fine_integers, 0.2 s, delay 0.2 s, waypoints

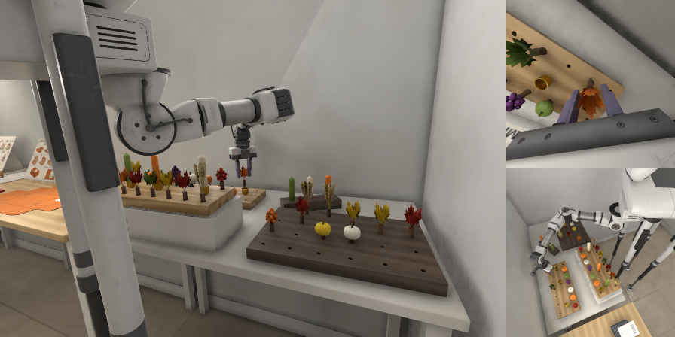R 741 293 103, 0 0 -100, 93 -36 -1, 39. Base. Camera 49 -531 382, 65 72 -23, 73 -68 -5
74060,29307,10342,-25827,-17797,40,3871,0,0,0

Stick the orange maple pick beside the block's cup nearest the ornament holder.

74029,29302,9186,-25836,-17823,-112,3315,-68,-1,3
